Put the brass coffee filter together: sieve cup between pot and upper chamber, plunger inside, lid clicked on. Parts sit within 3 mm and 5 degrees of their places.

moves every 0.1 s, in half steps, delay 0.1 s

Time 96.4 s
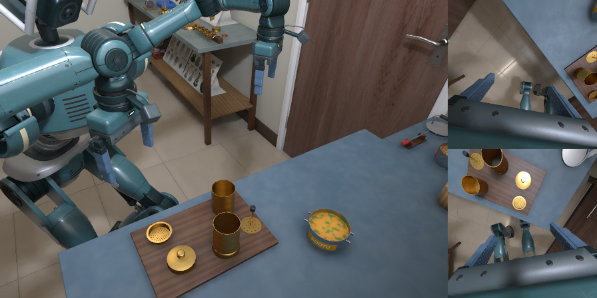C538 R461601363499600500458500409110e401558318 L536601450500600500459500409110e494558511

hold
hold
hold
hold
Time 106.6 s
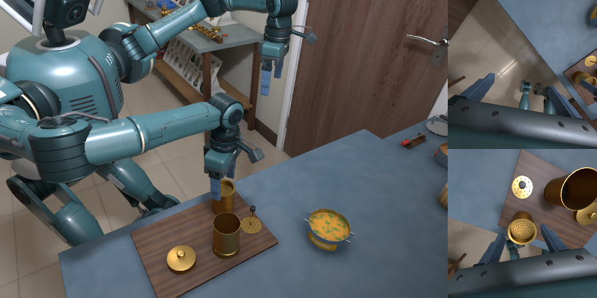C538 R504636383501600499458500409073e442573340 L538600449500600500459500409110e496558510

R502464448e479482481
R503466420
R504474404500500502507
R504486402
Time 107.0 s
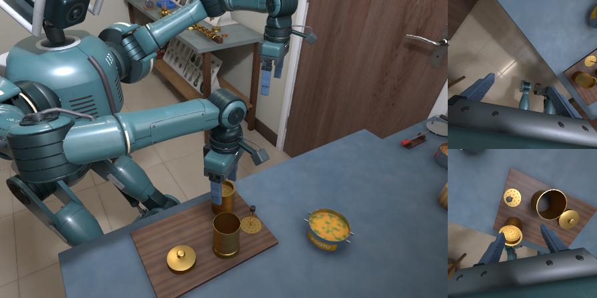C538 R505629368500600499458500409076e437571334 L538600449500600500459500409110e496558510

R504500412
R503510438500498500500
R501516466
R501512488
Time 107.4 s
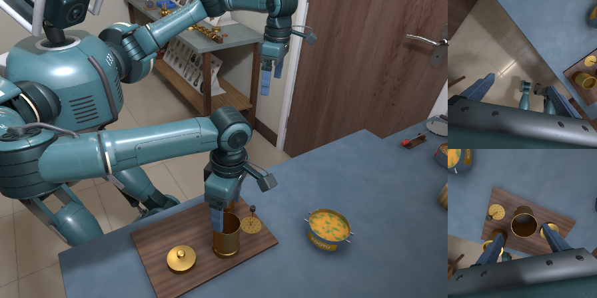C538 R505631354500600500459500409080e434573330 L538600449500600500459500409110e496558510

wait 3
R500500500
hold
hold
R500510500
R500522500500502500500
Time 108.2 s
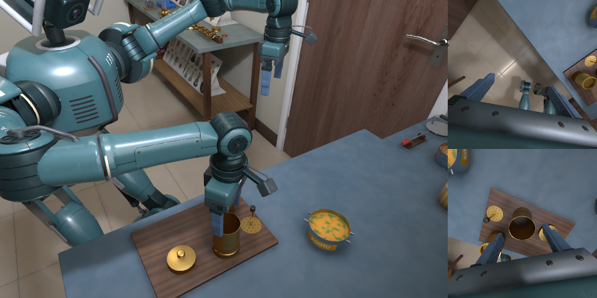C538 R505632354500600500459500409080e434574330 L538600450500600500459500409110e496558510

R500536500
R502544500
R502540500
R500528500
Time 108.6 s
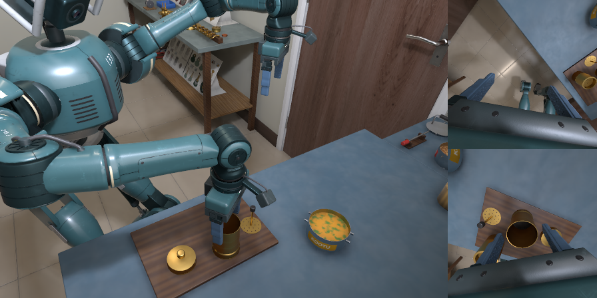C538 R506640354500600500458500409080e435577329 L538600449500600500459500409110e496558510

R500514500
hold
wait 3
R500500500500500500460
R500500500500500500460
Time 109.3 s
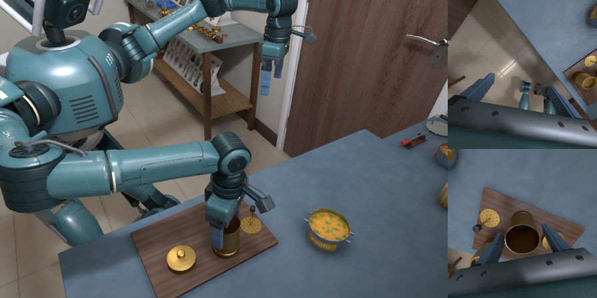C538 R505642354500600500458500409080e435578329 L538600449500600500459500409110e496558510

R500500500500500500460
R500500500500500500460
R500500500500500500460
R500500500500500500490
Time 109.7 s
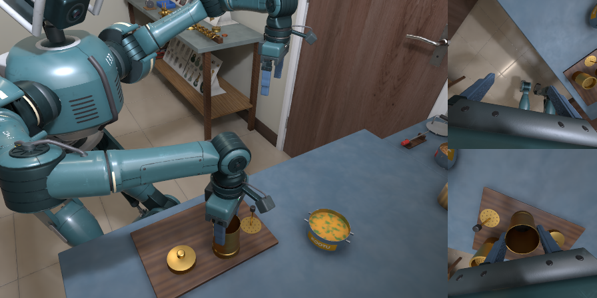C538 R505642354500600500458500409059e435578329 L538600449500600500459500409110e496558510

R500492500500500500490
R500480500500500500490
R500458506
R499432514e498462510
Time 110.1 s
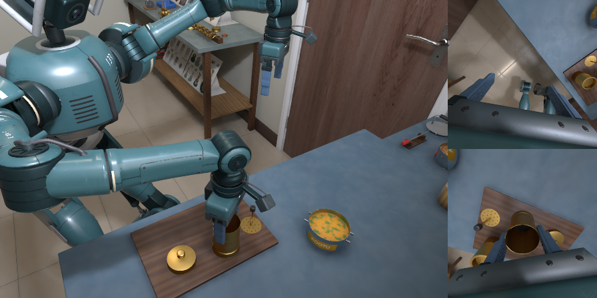C538 R506639354500600500458500409059e434577329 L538600449500600500459500409110e496558510

R499414530
R496408546
R495414566
R494424582
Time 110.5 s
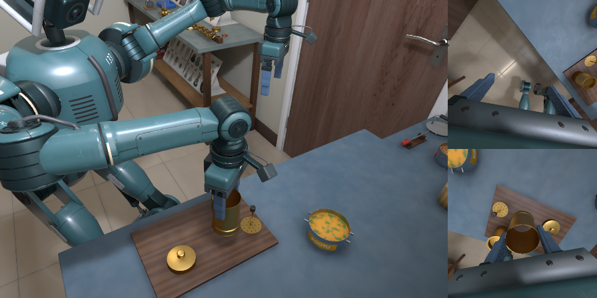C538 R505622361500600500458500409059e435567334 L538600449500600500459500409110e496558510

R494444588
R496464586
R497486570
R498504544
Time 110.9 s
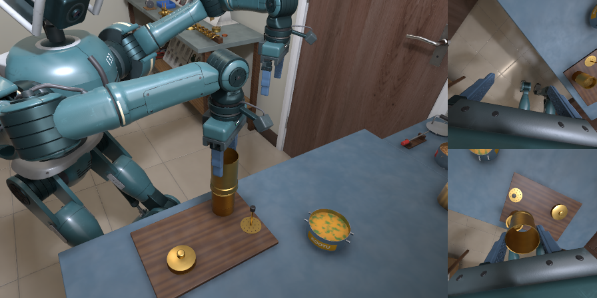C538 R504611379500600499458499409059e439562342 L538600449500600500459500409110e496558510

R499510520
R500506506
hold
hold
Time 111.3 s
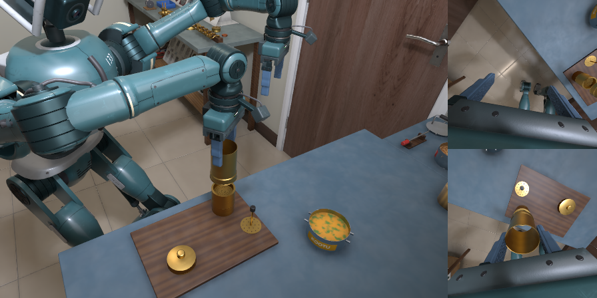C538 R504613383500600500458500409059e440563343 L538600449500600500459500409110e496558510

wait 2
R500510500
R500524500e500504498
R500540500e502510496
R500546500
